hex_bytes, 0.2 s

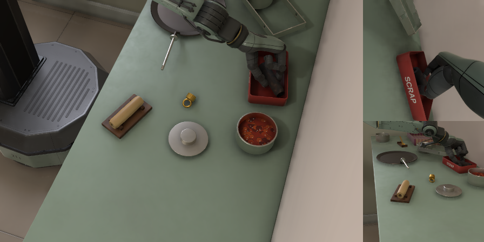R 253 1096 820, 30 83 -47, 92 -13 36, 12, tips 20 34 148, 22 75 150, 8 54 76, -13 52 67. Camera 1122, 0 85 53, 100 0 0

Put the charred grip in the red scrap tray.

800800800800800800FFF800800800800800800800800800800800800
